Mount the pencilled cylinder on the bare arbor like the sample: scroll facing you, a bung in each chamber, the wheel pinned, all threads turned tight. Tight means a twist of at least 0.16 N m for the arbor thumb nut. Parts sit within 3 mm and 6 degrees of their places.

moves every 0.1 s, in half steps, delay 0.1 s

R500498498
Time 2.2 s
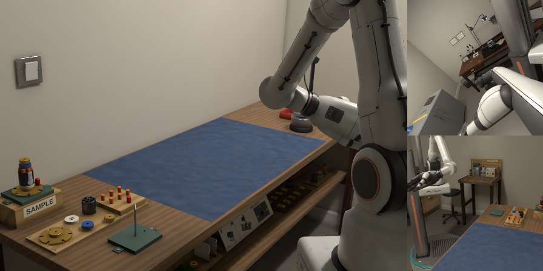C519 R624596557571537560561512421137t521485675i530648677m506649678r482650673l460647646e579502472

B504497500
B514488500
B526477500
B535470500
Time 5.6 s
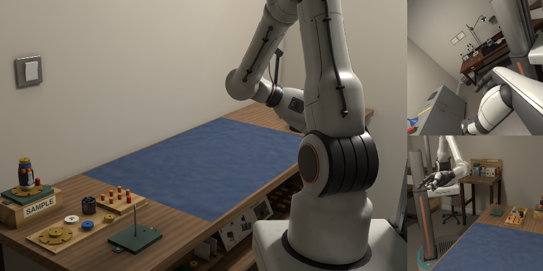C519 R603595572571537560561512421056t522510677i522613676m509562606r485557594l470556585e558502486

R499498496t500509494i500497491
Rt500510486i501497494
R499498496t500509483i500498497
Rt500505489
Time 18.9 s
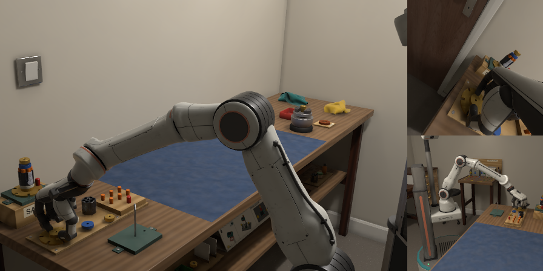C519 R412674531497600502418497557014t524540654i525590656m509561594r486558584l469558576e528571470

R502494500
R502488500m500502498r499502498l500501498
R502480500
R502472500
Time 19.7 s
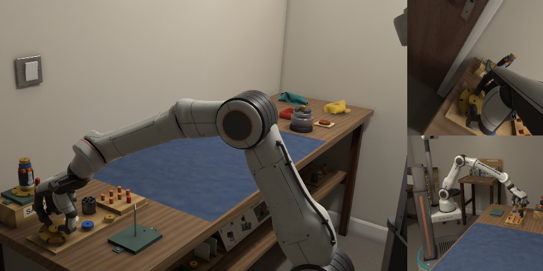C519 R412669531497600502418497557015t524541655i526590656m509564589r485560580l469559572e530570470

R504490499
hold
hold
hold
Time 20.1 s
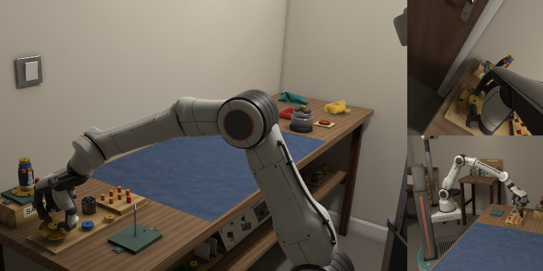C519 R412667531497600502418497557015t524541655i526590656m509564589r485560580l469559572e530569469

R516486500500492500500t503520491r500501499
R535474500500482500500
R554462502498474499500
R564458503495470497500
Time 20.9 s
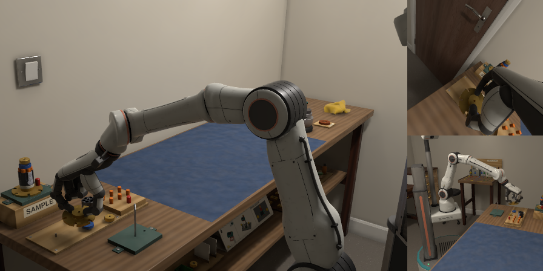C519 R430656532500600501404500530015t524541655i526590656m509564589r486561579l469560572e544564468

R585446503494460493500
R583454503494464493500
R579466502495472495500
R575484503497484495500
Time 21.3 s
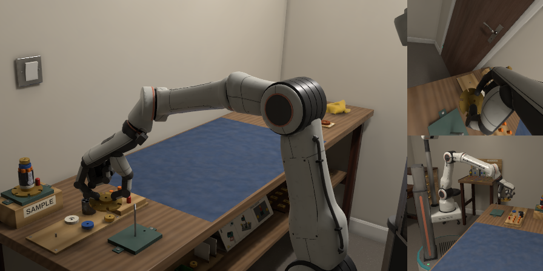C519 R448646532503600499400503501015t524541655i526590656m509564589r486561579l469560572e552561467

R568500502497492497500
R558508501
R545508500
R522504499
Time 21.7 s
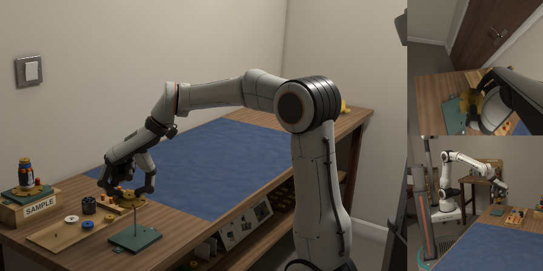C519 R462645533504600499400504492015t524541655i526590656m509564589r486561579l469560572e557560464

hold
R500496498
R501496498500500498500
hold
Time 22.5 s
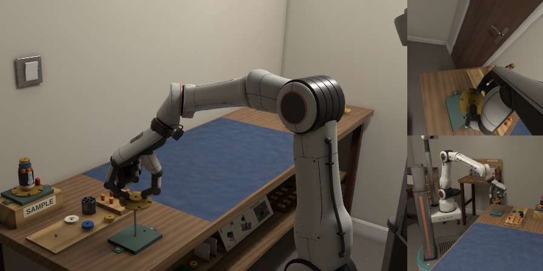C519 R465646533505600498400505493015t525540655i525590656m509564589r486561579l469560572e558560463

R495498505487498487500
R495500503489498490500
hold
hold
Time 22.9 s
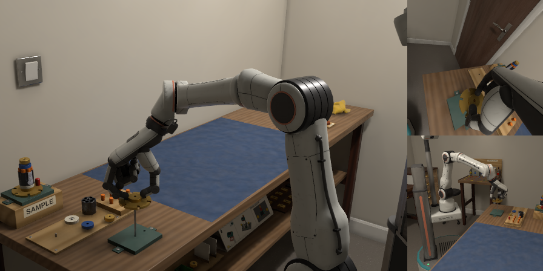C519 R465647533512599491401511491015t525540655i525590656m509564589r486561579l469560572e554561468

hold
R502496500
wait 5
R500498498
hold
hold
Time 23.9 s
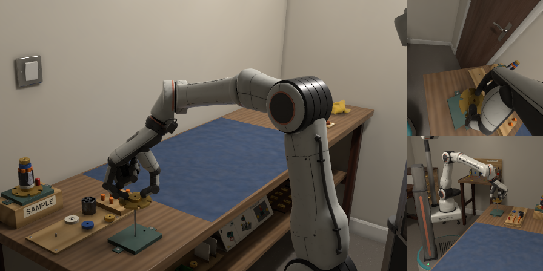C519 R465646533512599491401511491015t525540655i525590656m509564589r486561579l469560572e554561468

hold
R500498500498494500500
R500502500496488499500
R500504500
hold
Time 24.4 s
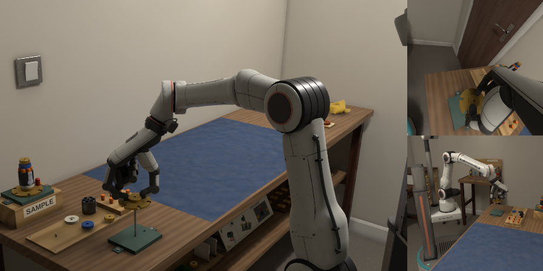C519 R465647533512599490402511486015t525540655i525590656m509564589r486561579l469560572e553562470

R501500498
R501502498
R501504498
R500504498
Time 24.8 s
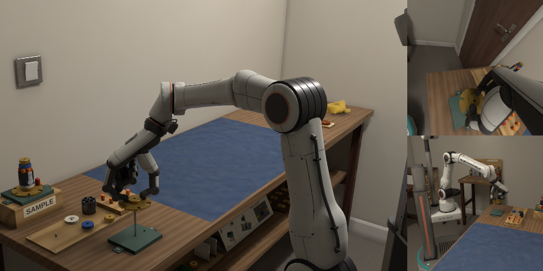C519 R465648533513599490402511485015t525540655i525590656m509564589r486561579l469560572e552562471

hold
R502498500
hold
hold
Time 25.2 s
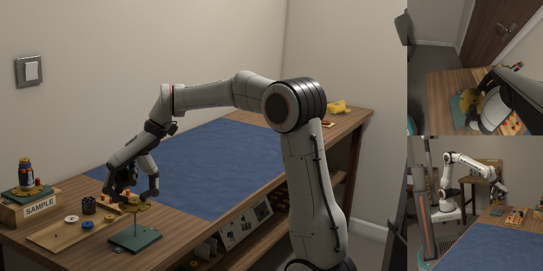C519 R465649533513599490402511485015t525540655i525590656m509564589r486561579l469560572e552562471

Rt501521489i503483492
hold
hold
R500504500500498500500
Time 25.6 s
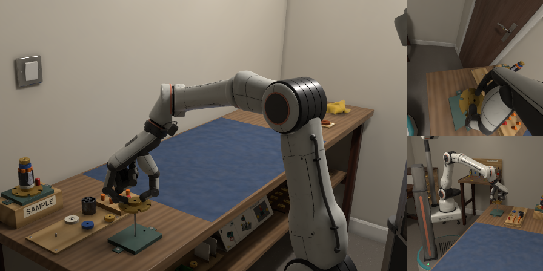C519 R465649533513599490402511485015t525541655i525590656m509564589r486561579l469560572e552562471

R500516500
R500536500500498502500
R500552500
R500562500
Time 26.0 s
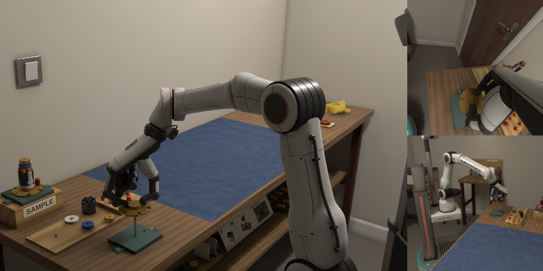C519 R465653533512599490402511484015t525541655i525590656m509564589r486561579l469560572e551563472

R500562500
R500556498
R500548498
R502534500
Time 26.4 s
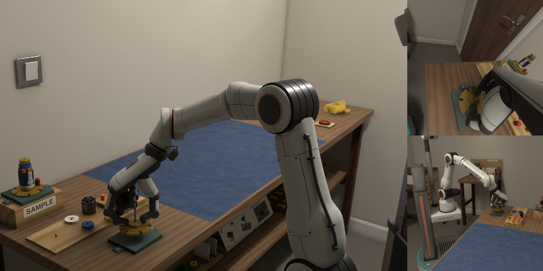C519 R465667533512599490402510484015t525541655i525590656m509564589r486561579l469560572e549564475

R500522500
hold
R501502498
hold
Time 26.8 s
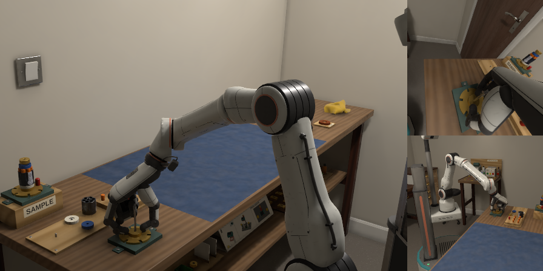C519 R465672533512599490402510484015t525540655i525589656m509564589r486561579l469560572e548565476

hold
R502500500500504498500
R502500500502508500500
R502498500502510500500
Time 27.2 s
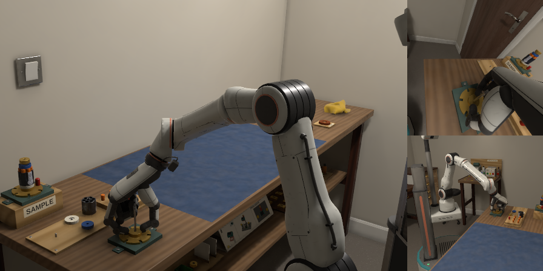C519 R465672533512599490402510485015t525540655i525590656m509564589r486561579l469560572e548565476

R501498498502510500500
hold
hold
R500498500
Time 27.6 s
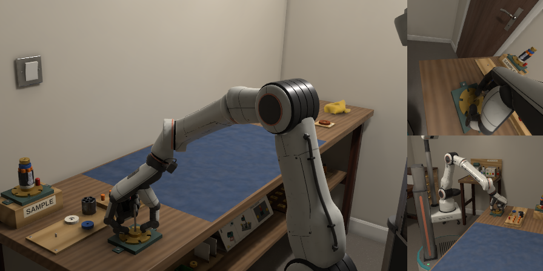C519 R465672533511599490401510491015t525540655i525590656m509564589r486561579l469560572e549564474

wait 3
R502502500t500511496i501491497
Rt500499500i500499500
Ri500501500
Rt500498500i500502500
Rt500497500i500503500
Rt500497500i500503500
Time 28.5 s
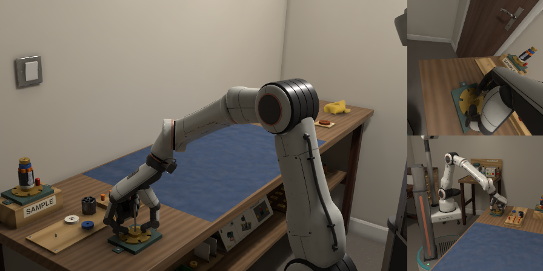C519 R465673533511599490401510491018t525539655i525591656m509564589r486561579l469560572e549564474

R500498498t499494500i499507500m500499506r500498505l501498505
Rt499497500i499507500m500498510
Ri499506500m500498510r500496506l501497508
Rm500500508r500499507l500499505
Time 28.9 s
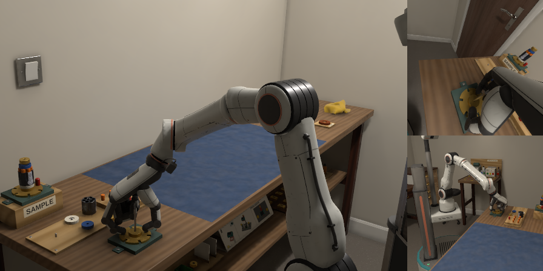C519 R465673533511599490401510491025t524534655i524598656m509562597r486559584l469557576e549564474

R502486500i499502501m500500506r500499506l500500504
R502464500r500501505l501500502
R502438500i500499500m500500502r500500503l501500502
R500418498i500498500r500500503l501500502
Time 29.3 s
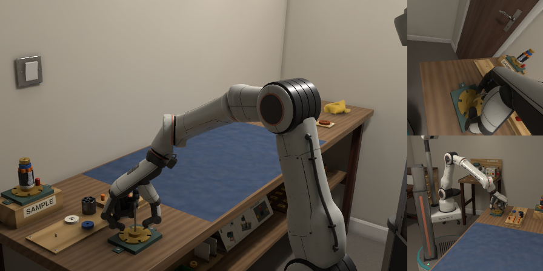C519 R465668533511599490401510491026t524534655i523601657m509561605r486557591l469556582e550563473

R496408499t500498500i500500499
R490410502500500500500i500501500l501499501
R468436512500500502500l500499501
R438476523503500505500
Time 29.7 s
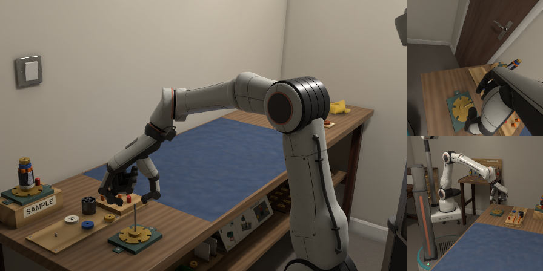C519 R463649534510599491401509491027t523533655i523600656m509562605r486557594l470556584e553562469

R415508530506500507500
R409520534506500509500
R407520534508500508500
R409520534509500510500
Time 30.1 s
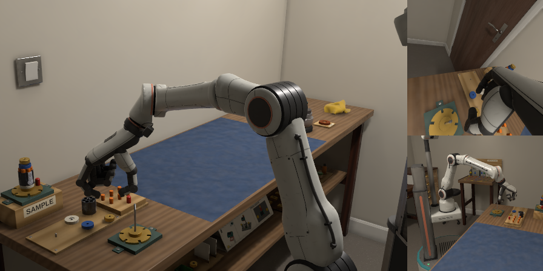C519 R442650542506600495401505491028t523532655i523601656m509562605r486557594l469555584e541568479

R411524531509500510500
R415534530509500510500
R424550528506500509500
R440568523504500507500
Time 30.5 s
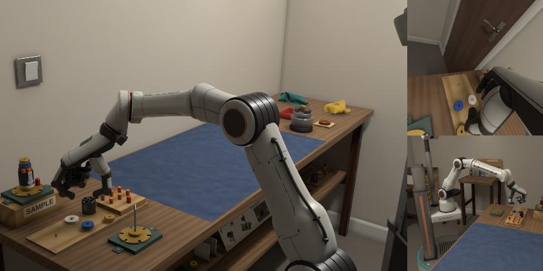C519 R426656549501600500400501491028t523532655i523601656m509562605r486557594l469555584e533574485

R457572516
R472564511
R485540506503502503500l501500500
R496518501
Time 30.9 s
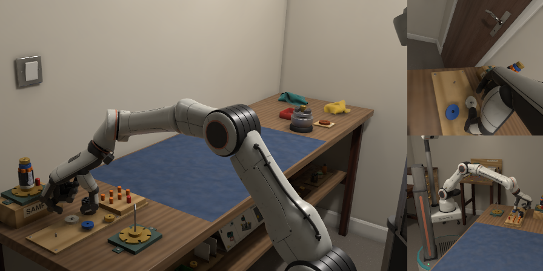C519 R417670552500600500400500491028t523532655i523601656m509562605r486557594l469555584e524583491

hold
hold
hold
hold
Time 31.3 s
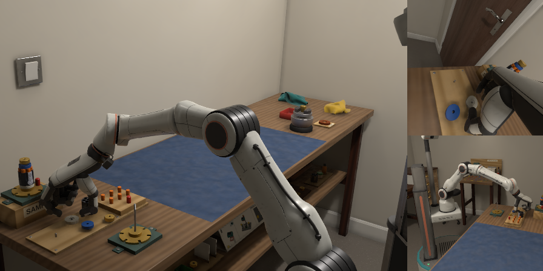C519 R417671552499600501400499492028t524532655i523601656m509562605r486557594l470555584e524583491

R501516498
R501532498500498500500t500505500i500497500
R501528498t501507500i501495500
Ri501495500
Rt500499500i501496501
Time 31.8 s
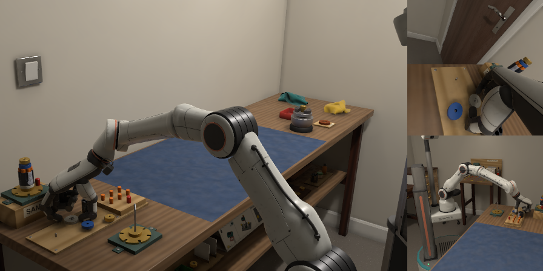C519 R416676552499600501400499491023t524536655i524598656m509562605r486557594l470555584e523584492

Ri500496501
Ri500496501
Ri500495501
hold
Rt500504499i500499499
Rt500506499i500498499m500500496r500500496l500501497
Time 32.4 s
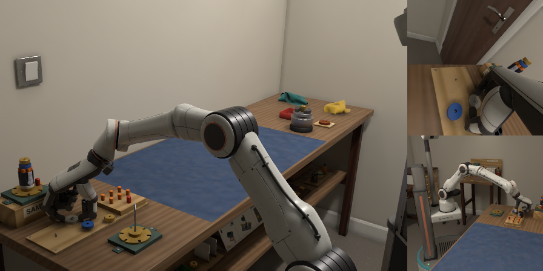C519 R416675552498600501400498491021t524534655i524591657m509561605r486557594l470555584e523584492

Rm500499495l501500496
Rm500500495r500500496l501501496
Rm500500495r500500496l501501497
Rm500500496r500500496l500501497
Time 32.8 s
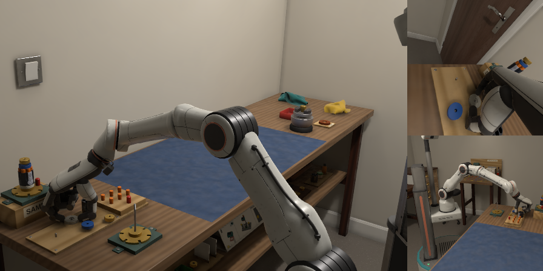C519 R416676552498600501400499491019t524537655i524592656m509561600r486557589l470556580e523584492

Rm500500496r500501496l500501497
hold
R503502497m500501497r500501497l500501498
R503500497
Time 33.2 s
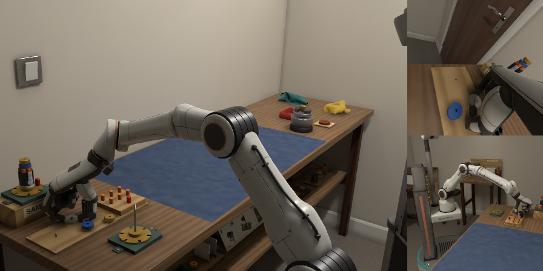C519 R416676552498600501400499491019t524537655i524592656m509561595r486558585l470558577e523584492

Rm500501498r499502498
R502498500
R502494500
R501492498
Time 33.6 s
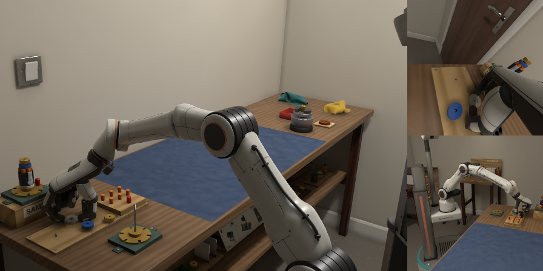C519 R417675552499600501400499491020t524537655i524592656m509563593r486559583l469558575e523584492

R501490498
R501488498t501504499i501496499
R502484500
R502480500
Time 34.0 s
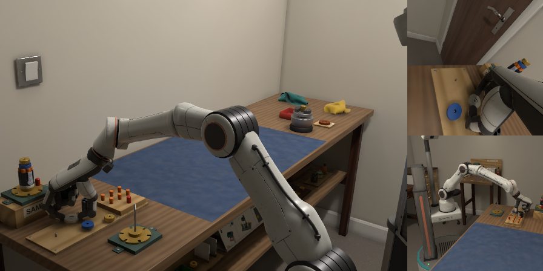C519 R417674552499600501400499491019t524537655i524592657m509563592r486559583l469558575e523584492

R503474497
R503472497t500504499i500497499
R502480500
Rt500504499i500497499
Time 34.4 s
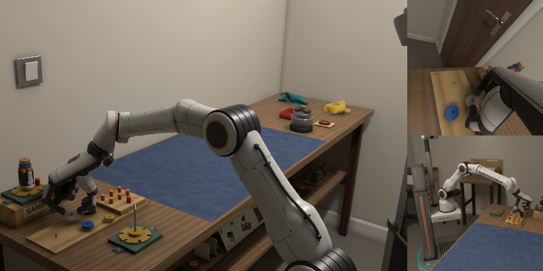C519 R417669552499600501400499491017t524539655i524591657m509563592r486559583l469558575e524583491

Rt500503499m500500501
Rm500500502r500500501l501499501
Rm500500503r500500502l501499502
hold
hold
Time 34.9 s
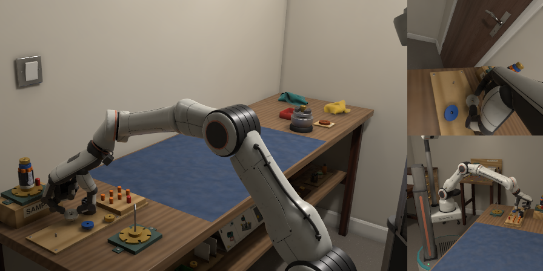C519 R417669552499600501400499491017t524539655i524591657m509563594r486559584l469558576e524583491

R522484489
R545470481
R566454474502500500500
R581450468
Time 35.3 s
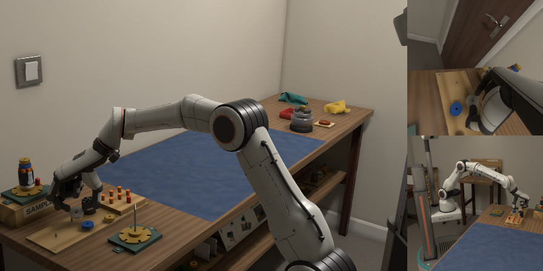C519 R423665550499600501400499491017t524539655i524591657m509563596r486559585l470558577e528579488

R588444465499500496500
R592442464499500494500
R590444464
R588446465499500494500t500504499m500500499r500500499l500500499
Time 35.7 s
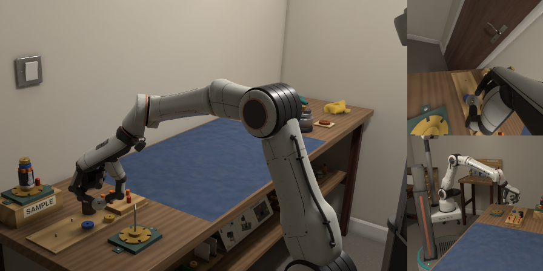C519 R441653542500600502400500491017t524539655i524591657m509563596r486559585l470557577e542567478

R586456465m500500498r500500498l500500498
R583470468
R571490471
R555504479499500496500
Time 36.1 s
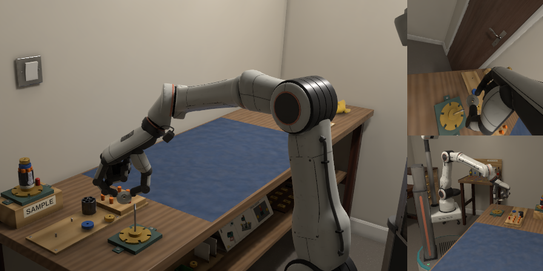C519 R459645535501600503400501492017t524539655i524591657m509563594r486559583l469558575e555560466

R530508487
R511504495
hold
Rt500502499
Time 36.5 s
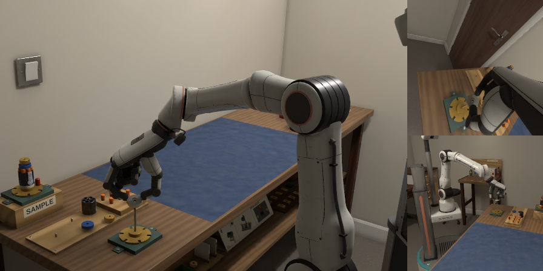C519 R465647533502600502400502492017t524539655i524591657m509563594r486559583l469557575e560559461

R500498500m500500501r500500501l501500501
R500498500500500498500m500500502r500500502l501500502
Ri500498499
hold
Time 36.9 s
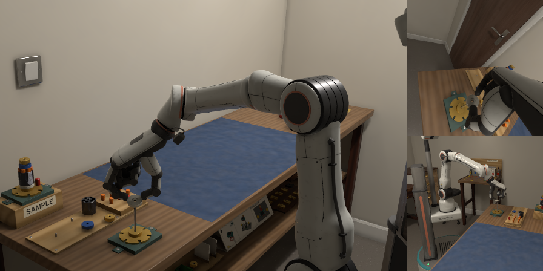C519 R465647533503600502400503492017t524539655i524591657m509563595r486559585l469557577e559559462

hold
R500500500500500498500
R500502502499500494500
R500504502
R500504500
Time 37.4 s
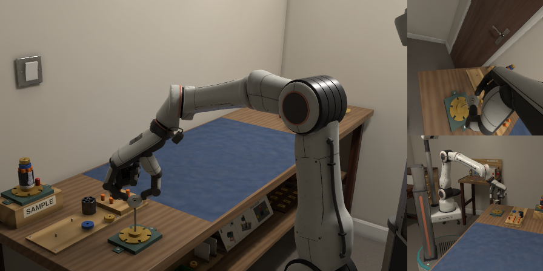C519 R465647533505600501400505492017t524539655i524591657m509563596r486559585l470557577e558559463

R501502498
R501502498
R500504498
R500506500
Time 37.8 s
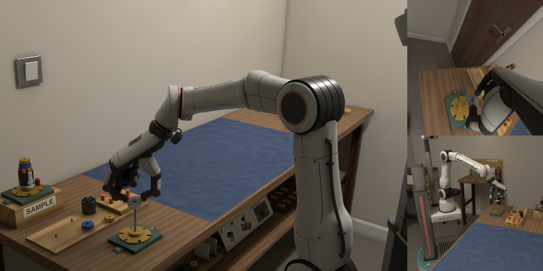C519 R465648533506600501401506492017t524539655i524591657m509563596r486559585l470557577e558560463

R502504500
hold
hold
R500510500498500499500
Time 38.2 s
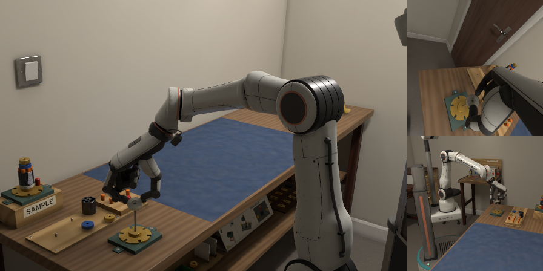C519 R465649533506600501401506492017t524539655i524591657m509563596r486559585l470557577e558560463

R500524500497500497500
R500546500
R501562498
R501564498
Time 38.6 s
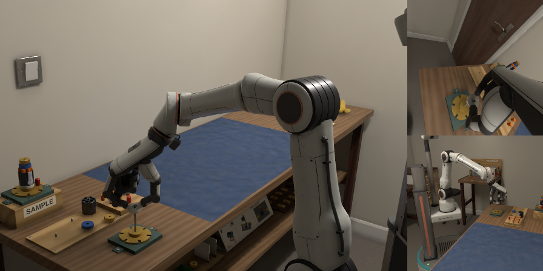C519 R465654533507600500401507492017t523539655i524591657m509563596r486559585l470557577e556560465

R501560498
R501544498
R501526498t501503499i500497499
R501512498
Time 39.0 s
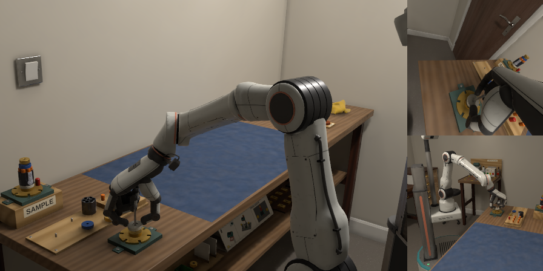C519 R465667533507600499401507492017t523539655i524591657m509563596r486559585l470557577e554561468

hold
hold
Rm500500501
hold
hold
